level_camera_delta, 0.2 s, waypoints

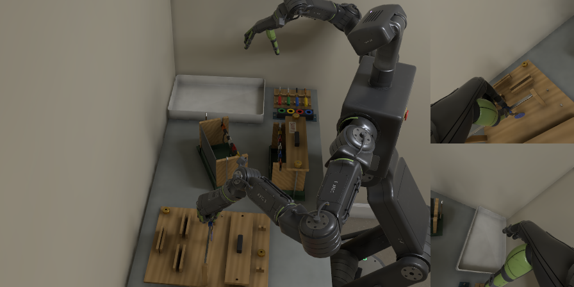R 162 1060 1700, 0 100 0, -92 0 39, 96, tips 15 -12 123, 21 106 124, 4 106 125, -13 107 122, -28 104 102. L -24 1268 1072, 0 100 -1, 99 0 -10, 0, tips 15 -41 124, 16 -55 126, 6 -44 72, -10 -40 64, -21 -39 58. Base. Camera 1390, -1 67 74, 100 1 0

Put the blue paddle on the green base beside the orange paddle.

R500500500 L503485500500500500501t500496499i500504499m500500497r500499498l501500498 B500500500
